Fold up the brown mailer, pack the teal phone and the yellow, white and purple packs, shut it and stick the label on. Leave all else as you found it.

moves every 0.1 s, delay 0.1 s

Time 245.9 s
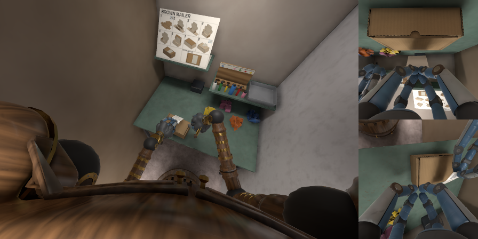C561 R527703348468590529478464591012t500484679i516500679m500516679r484500679e571677233 L489702355542547578422562505004t500512678i510500679m499488678r488500677e421664204 E510560

R467508529492496504500 L500516499
R467508528492497503500 L499514498
R468507527493497503500 L498513495
R470508524494498503500 L498512493
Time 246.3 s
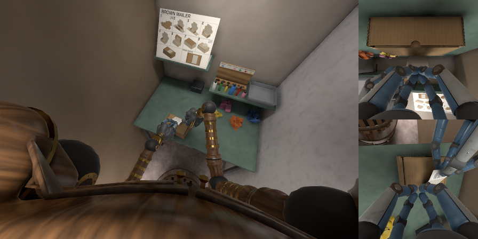C561 R513707359461591516476473593012t500484679i516500679m500516679r484500679e548675249 L489709355542547578422562505004t500512678i510500679m499488678r488500677e421665204 E510560

R474510518496499502500 L498512493
R479513511499499501500 L498513494
R483514507 L499513495
R486514504e492497502 L500513496
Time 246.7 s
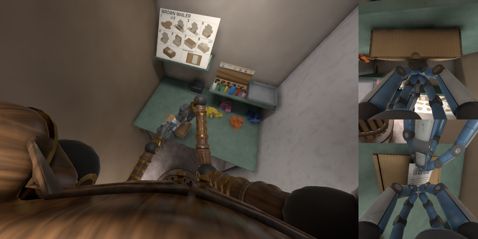C561 R501713368457590509473478594012t500484679i516500679m500516679r484500679e536670260 L488715353542547578422563505004t500512678i510500679m499488678r488500677e419664203 E510560

R492512502 L500507497
R498510500 L500502498
R502509499
R502509498
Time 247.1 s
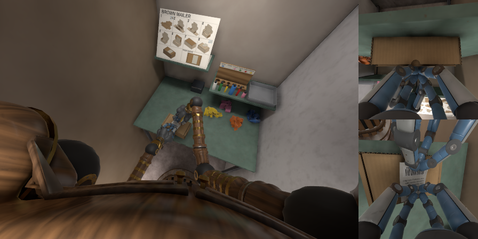C561 R497718370457590509474478594011t500485679i516500679m500516679r484500679e534670260 L488718352542547578422563505004t500512678i510500679m499488678r488500677e419664203 E510560

hold
R501506499t500496502r497499502 Lm500507496
Rt500495503r496498503
Rt500494504
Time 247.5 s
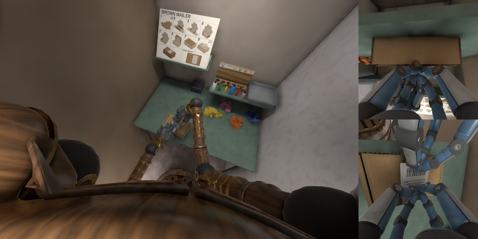C561 R497720370457590509474478594008t500488677i516500679m500516679r487501677e534670261 L488718352542547578422562505004t500511678i510500679m500488678r488499677e418664204 E510560

Rt500493504r495498503 Lm501498500r498501500
Rr494498503 Li495500497
Rt500492504r493497503 Lm501498500r498501500
Rt500491505r493497504 Li495501497m501498500r498501500
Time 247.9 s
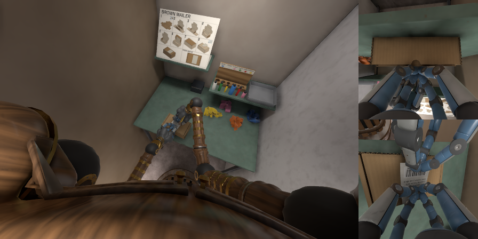C561 R497719370457590509474478594008t500488677i516500679m500516679r487501677e534670261 L488719352542547578422562505005t500511678i510500679m499486678r487499678e419664204 E510560

Rr492497504 Lm502498500r498501500
Rt500490505r491497504 Lm502498500r498502500
Rt500490505r491497504 Lm502498500r498502500
Rt500489505r490497505 Lm501498500r498501500
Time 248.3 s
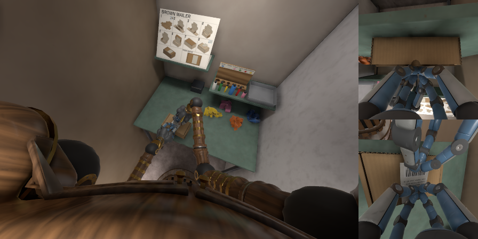C561 R497719370457590509474478594009t500487677i516500679m500516679r487500677e534670261 L488718352542547578422562505007t500511678i510499679m500484678r484500678e418664204 E510560

Lm500498500r498500500
Rt500488506r490498505 Lm499498500r498499500
Rr489498505 Lm499498500r498499500
Rt500488506 Lm499498500r498499500
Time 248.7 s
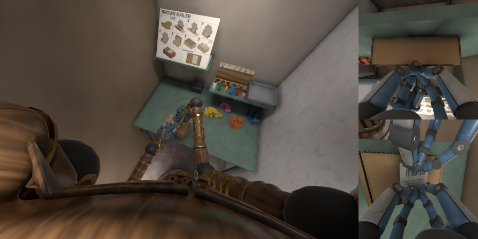C561 R497719371457590509474478594010t500486678i516500679m500516679r487500678e534670261 L488718352542547578422562505009t500510677i510498678m501482678r482501678e419664204 E510560

Rr488498505 Lm500498500r498500500
Rt500487506r488499506 Lm500493500r493500500
Rr487499506 L501499498m500493500r492500500
Rt500486506 L502499496m500491501r491500501
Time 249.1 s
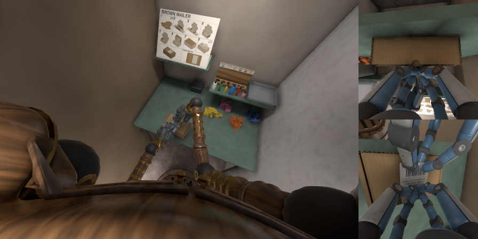C561 R497719371457590510474477594010t500486678i516500679m500516679r486499678e534670261 L488718352542547578422562505012t500510677i510498678m500479678r479500677e419664204 E510560

L501499494m500492501r492500501
Rt500486506r486499506 L499499493r495500501
Rt500487506r486500506 L497499492r497500501
L495499490
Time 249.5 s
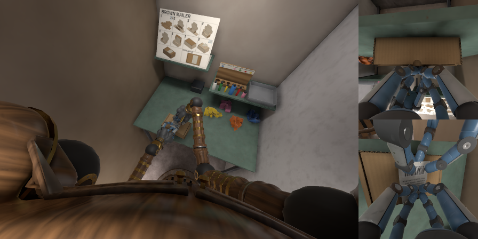C561 R497719370457590510474477594012t500484679i516500679m500516679r486499678e533670261 L488718351542547578422562505022t500511678i511498679m500469678r469500678e418663202 E510560

L494499488
Rr487499505 L494499487
Rt500493503r488500505 L496500490
Rt500494502
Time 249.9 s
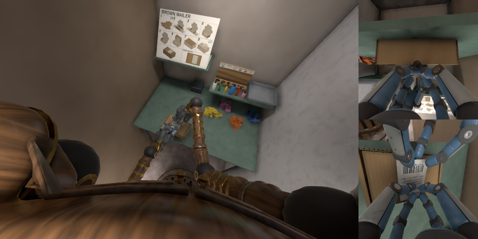C561 R497719370457590509474478594017t500479681i516500679m500516679r483500679e534670261 L486718347542547578422562504022t500510677i510498679m500468679r468500679e416661199 E510560

Rt500495502
Rt500496502r489498505
Rt500497502 L500499500
Rt500498501
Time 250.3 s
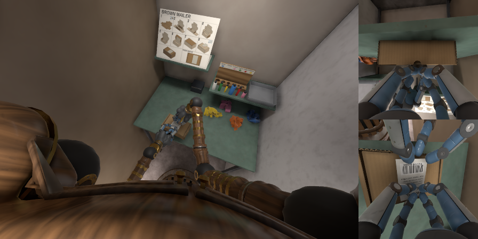C561 R497719370457590509474478594016t500479681i516500679m500516679r483501679e534670261 L486719347542547578422562505022t500510677i510498678m500468679r468500679e416661199 E510560

Rt500499501r490498505 L496494498t500515502i515502500m500507500r507500500
Rt500500501 L489484496498500501500t500518501i520502500m500502500r502500500
R501502499r490497505 L481478501495500502500t500521501i524501501m500495500r495500500
R501493497t500501500 L473475511493500504500t500520501i522500501m500487500r487500500
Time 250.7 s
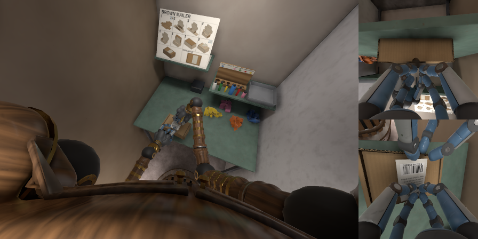C561 R497719370457590509474478594016t500480681i516500679m500516679r483501679e534670261 L483715346542548577422562504031t500522678i520500678m500471679r471500679e414659198 E510560

R497488491502501499500t500502499r490496504 L469474518491500505500t500520501i520500501m500483501r483500500
R491491480504502498500t500503498r492497503 L467474521490500506500t500516500i516500500m500485500r485500500
R489499478505502498500t500503498r496498501 L465474523490500506500
R494507485503502498500t500503498r499498500 L462476525490500506500e508520538
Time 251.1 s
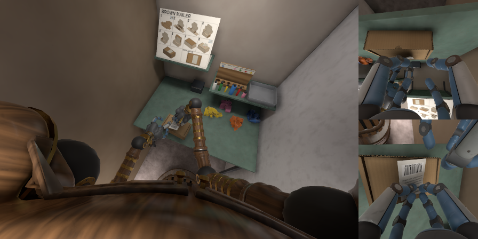C561 R495716366459590513475476594014t500481681i516500679m500516679r477499682e537672255 L469705351538560570417556496072t500546679i545500679m500455679r455500679e410661203 E510560

R498512492501501499500t500503498r500498500 L461478528489500506500e515523546
R499513496t500503498r500497500 L460479530489499506500
R500511498r499497501 L470483523491499505500
Rt500503499r497496502 L487492510
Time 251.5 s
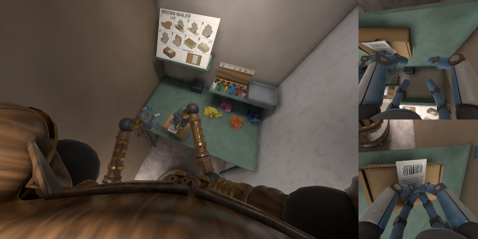C561 R493719362461591517476473593013t500483679i516500679m500516679r484501679e541674251 L452695364533574559413548488080t500550679i550500679m500450679r450500679e415670222 E510560

R500500498501500500500 L497498502
R499489497r495495503
R495484490502501499500r494496503
R491490480504502498500
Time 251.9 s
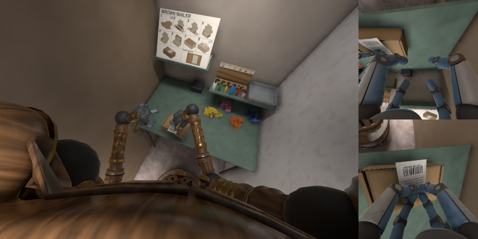C561 R493718362461591517476472593012t500484679i516500679m500516679r484499679e542674250 L448693366531577556412546486080t500550679i550500679m500450679r450500679e418672228 E510560

R490500479505502498500
R494507486503501499500r499500500
R498511493501501500500t500499500r503502498
R500513497r504503498
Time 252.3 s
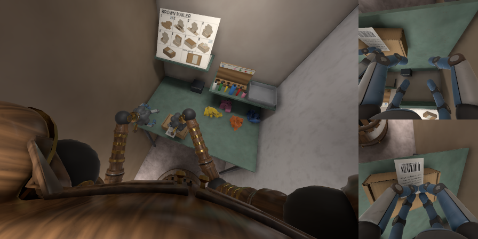C561 R489717355465591523478468592010t500486678i516500679m500516679r480497681e550676244 L448693366531577557412546486080t500550679i550500679m500450679r450500679e418672228 E510560

R500510498
Rt500498501 L501499499
Rt500496502
Rt500495503
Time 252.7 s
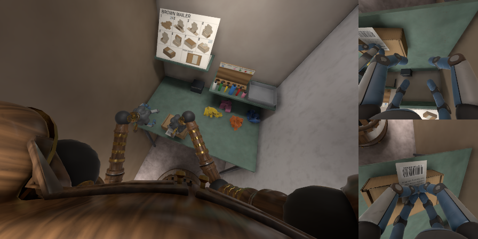C561 R489720354465591523478468592008t500488677i516500679m500516679r486501678e551677243 L448693366531577557412546486080t500550679i550500679m500450679r450500679e418672228 E510560

Rr497499502
Rt500494504
Rt500493504r496498502
R501496499t500486504i506500500m500506500r489498502
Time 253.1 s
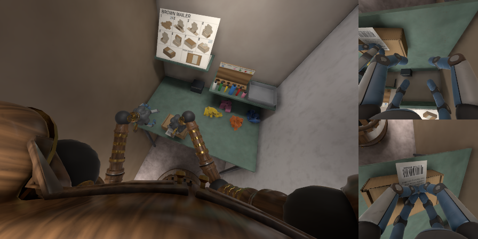C561 R489720354465591523478468592008t500488677i516500679m500516679r486501678e551677243 L448693366531577557412546486080t500550679i550500679m500450679r450500679e418672228 E510560

R501485499t500478504i511500500m500512500r481498502
R503475498t500474502i516500500m500516500r480500500
R508469494501500498500t500482499i518500501m500518501r483501500
R516471488502501495500t500493498i514500501m500514501
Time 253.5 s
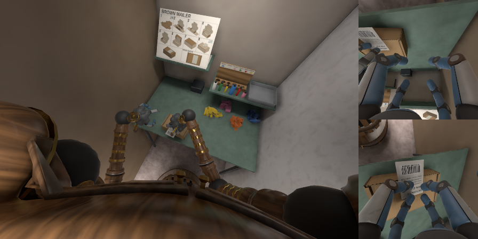C561 R489714354465591523478468592040t500466681i526500678m500526678r470499679e550676243 L448693366531577557412546486080t500550679i550500679m500450679r450500679e418672228 E510560

R526478481503502492500t500500498
R533484476504503489500m500504500
R536486475504503488500t500501500
R536486475504502489500
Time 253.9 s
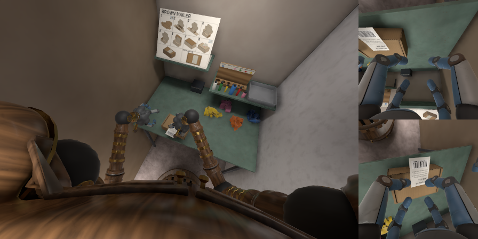C561 R500704347476593529477466591060t500460679i539500679m500539679r460500679e558677239 L448693366531577557412546486080t500550679i550500679m500450679r450500679e418672228 E510560

R535487475504503489500e533499489
R535487474503503488500e534498491
R536487474503503488500
R528490480503502491500
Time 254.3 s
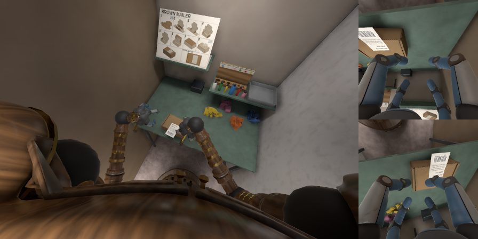C561 R516698336493593535475464590060t500460679i539500679m500540679r460500679e573677234 L448693366531577557412546486080t500550679i550500679m500450679r450500679e418672228 E510560

R514496491501501495500
R504499498
hold
R500500499
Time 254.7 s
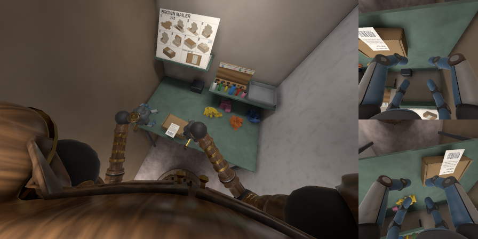C561 R523696332502592538474464589060t500460679i539500679m500540679r460500679e579676232 L448693366531577557412546486080t500550679i550500679m500450679r450500679e417672228 E510560

hold
R501500500 L501499500 B499500500
R502500502 L502499502 B497500500
R503499504 L503499504 B495501500
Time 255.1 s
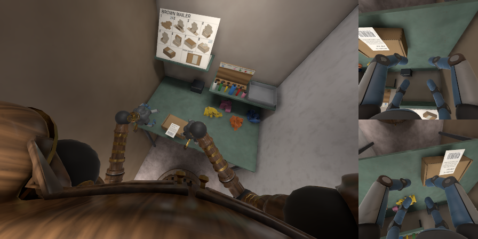C561 R523696332502593538474464590060t500460679i539500679m500540679r460500679e579676231 L448693367531577557412546486080t500550679i550500679m500450679r450500679e418672228 E510560

R503499505 L503499505 B493501500
R503499506 L502499506 B492501500
R503499507 L503499508 B490502500
R504499509 L505499510 B489502500
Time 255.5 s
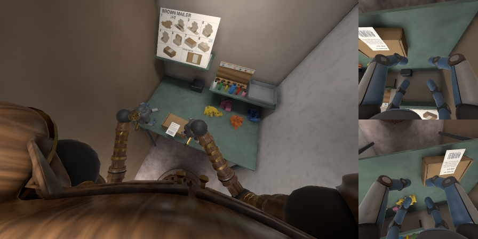C561 R525696335502593537474464590060t500460679i539500679m500540679r460500679e577677232 L449693369531577556412546486080t500550679i550500679m500450679r450500679e420673231 E510560

R504500510 L505499510 B488502500
R505500511 L505499511 B487502501
R506499513 L505499512 B486502501
R506499513 L505499513 B486502500
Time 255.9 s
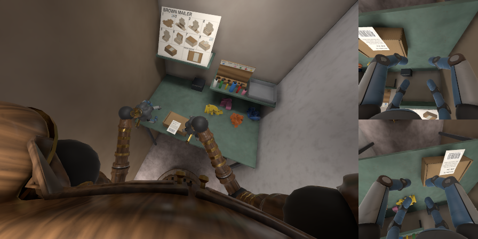C561 R526696339502593537474464590060t500460679i539500679m500540679r460500679e573677233 L451693374531577556412546486080t500550679i550500679m500450679r450500679e423675237 E510560

R506499513 L506499513 B485503500
R506499513 L506499514 B484503500
R505499514 L506499514 B484503500
R506499514 L506499514 B485502500
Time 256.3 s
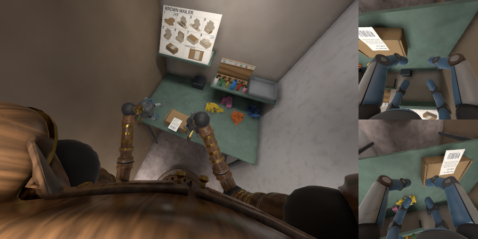C561 R528696346502593537474465590060t500460679i539500679m500540679r460500679e567677236 L453693381531577556412546486080t500550679i550500679m500450679r450500679e428676243 E510560

R506499514 L506499514 B485502500
R507500514 L507499514 B484502500
R506499513501501500500 L506499513 B485503500
R505499511 L505498512 B486503501
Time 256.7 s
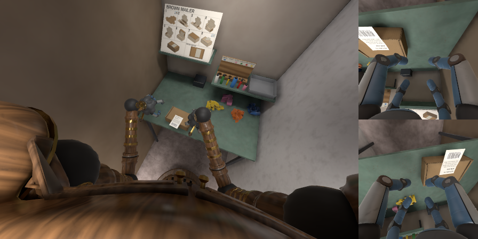C561 R531696353502593537474464590060t500460679i539500679m500540679r460500679e560677238 L456694387531577556412546486080t500550679i550500679m500450679r450500679e433677250 E510560

R504499511 L505499511 B486502501
R505500511 L505499511 B487502500
R505499510 L505498510 B489502500
R505499509 L505499509 B490502500
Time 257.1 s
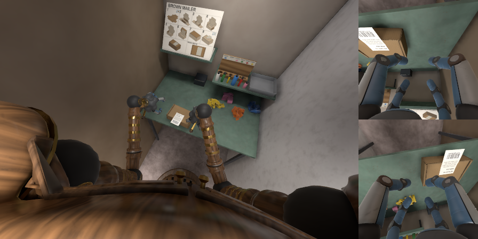C561 R533696358502593538474464590060t500460679i539500679m500540679r460500679e555677242 L458693393531577557412546486080t500550679i550500679m500450679r450500679e438677256 E510560

R504499507 L504500507 B491501500
R503500505 L503499505 B493501500
R502500504 L502499504 B494501500
R502499503 L502499503 B495501500
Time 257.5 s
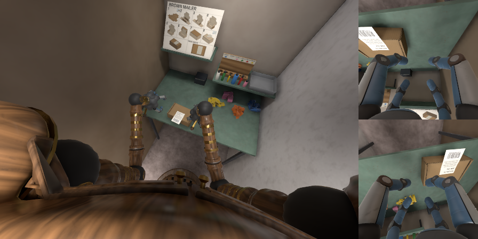C561 R535696362502593538475464590060t500460679i539500679m500540679r460500679e552676244 L459693397531577557412546486080t500550679i550500679m500450679r450500679e441677260 E510560

R501499501 L502499501
hold
L501499500500501500500
hold
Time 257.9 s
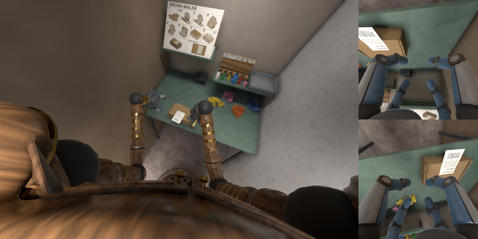C561 R535696363502593538475464590060t500460679i539500679m500540679r460500679e551676245 L460693398531577557412546486080t500550679i550500679m500450679r450500679e442677261 E510560

hold
hold
R493507508497498506500t500503500i496500500m500497500r504500500 L510504484504500498500t500498500i498500500m500502500r503500500
R486516519495497513500t500508500i490500500m500491500r510500500 L520511470507500496500t500492500i492500500m500508500r509500500
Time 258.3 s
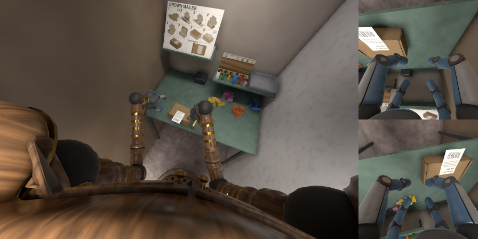C561 R535696363502593538475464590060t500460679i539500679m500540679r460500679e551676244 L460693398531577556412546487080t500550679i550500679m500450679r450500679e442677261 E510560

R484519523494496515500t500512500i486500500m500488500r513500500 L523514464508500496500t500489500i489500500m500511500r512500500
R484519524494496515500t500512500i486500499m500487500r514500499 L524514464509500495500t500489500i488500500m500511500r513500500e463492448
R484520524494496516500t500512500i486500499m500487500r514500499 L524514464509500495500t500489500i488500500m500512500r513500500e467489450
R485521523494496516500t500512500i493500499m500487499r512500499 L524515463509500495500t500489500i488500500m500512500r513500500e470487454
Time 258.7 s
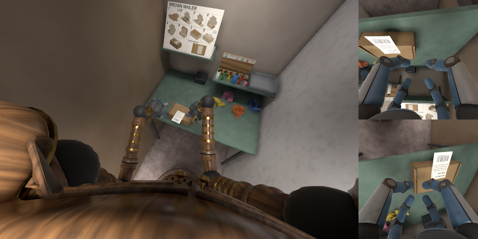C561 R527704373481594528477468592037t500472679i527500680m500529679r472500680e540673254 L470699385535568564415552492059t500539679i540500679m500460679r462500679e426676240 E510560

R489522517496497511500t500506500i494500500m500493500r506500500 L525514463509501495500t500488500i488500500m500512500r513500499e475486458
R494523509498499506500t500501499i498500499m500497499r502500499 L525515464509501495500t500488500i488500500m500512500r507500499
R497515502500500503500t500505497i490500496m500491496r509500496 L524516465509500495500t500495500i494500500m500506500r506500500
R500505499t500502500i498500500m500498500r502500500 L522518467508500495500t500496500i494500500m500506500r504500500
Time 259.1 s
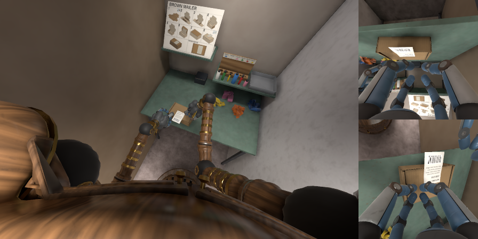C561 R521714380464591520478471593017t500482679i518500679m500518679r482500679e534669264 L480705369539556573419558499030t500524679i526500679m500474679r476500679e415670221 E510560

Rt500504498i493500497m500493496r506500497 L517523477506501496500t500494497i491500496m500509496r509500496
Rt500510494i485500491m500484490r515500491 L512528489504501498500t500499500i498500500m500502500r502500500
Rt500501500i499500500m500499500r501500500 L507531497t500496498i493500497m500507497r507500497
Rt500500501i498501500m500498500r502500500 L504530501t500502502i502500502m500498502r498500502
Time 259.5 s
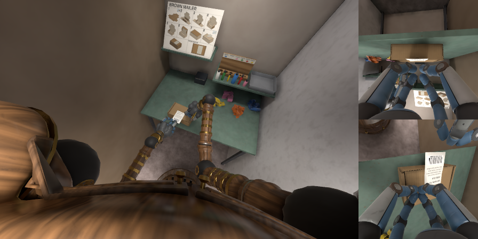C561 R521716381463591521478470593004t500487676i511499676m500511676r489500676e535669264 L488715361542547577422562505017t500518677i518500677m500482677r482500677e414667213 E510560

Rt500499501i501501501m500500501r499500501 L502519501t500501501i502500501m500498501
Rt500498502i504501502m500504502r496500502
hold
Rt500499501m500503501 Lr499500500
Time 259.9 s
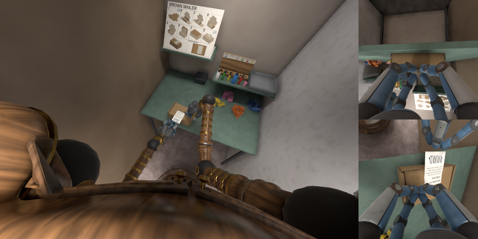C561 R521716380463591521478470593008t500485678i513500678m500513678r487500678e535669263 L489724361543547577422562505019t500519679i519500679m500481679r481500679e415667214 E510560

hold
hold
R501504499 L504499506
R501509499 L507498512
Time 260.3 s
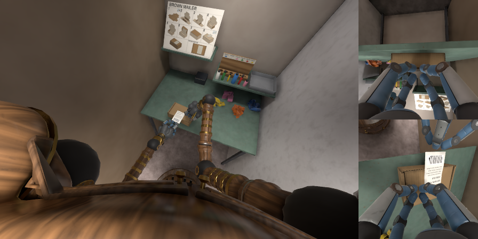C561 R521716381463591521478470593012t500484679i516500679m500516679r485500679e535669264 L489724361542547577422562505020t500519679i520500679m500480679r480500679e415668215 E510560

R501512499 L508498513
R501510499 L507499510
R500505499 L507499509
L506499509
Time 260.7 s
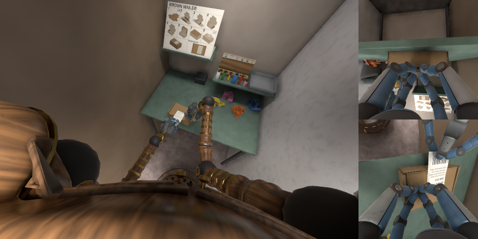C561 R521720381463591521478470593010t500486678i516500679m500516679r485500678e536669263 L492723367543547577422562505020t500519679i520500679m500480679r480500679e417670220 E510560

R500503499r499500501
Rt500497501
Rt500496502r498499501 L500500499
hold
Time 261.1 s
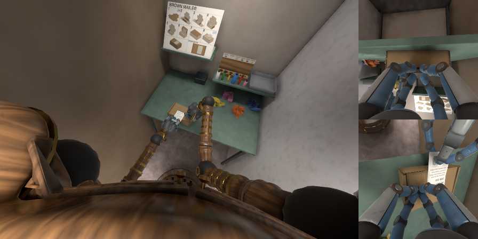C561 R521720381463591521478470593010t500486677i516500679m500516679r486501678e536669263 L493723369543547577422562505020t500519679i520500679m500480679r480500679e419671222 E510560

Rr497499501 Lt500498500i497500500m500503500r503500500
Rt500495503r497499502 Lt500495500i495500500m500505500r505500500
Rr496499502 Li495500500m500505500r505500500
Rt500494503 Lt500495500i495500500m500505500r506500500
